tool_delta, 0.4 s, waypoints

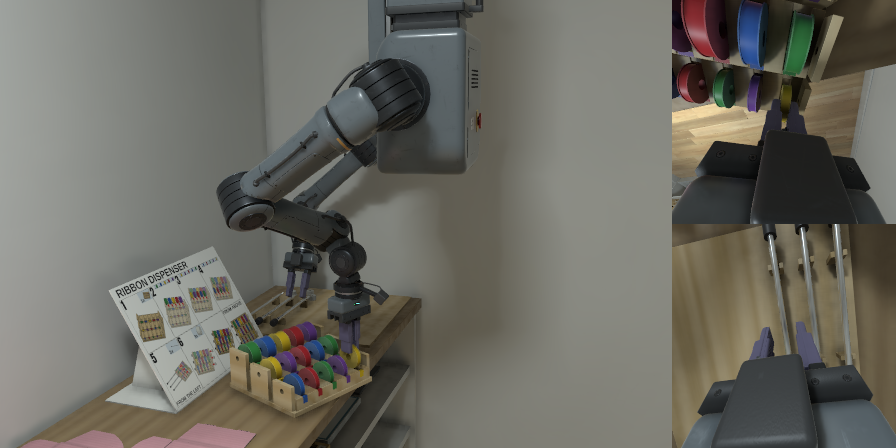R -138 608 1956, -16 88 -44, -94 0 34, 34. L 17 587 1470, 0 100 0, 71 0 71, 12. Base. Camera 677, -1 20 98, 100 3 0

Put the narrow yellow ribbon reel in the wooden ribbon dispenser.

R500500500 L499500515500500500488 B500500500
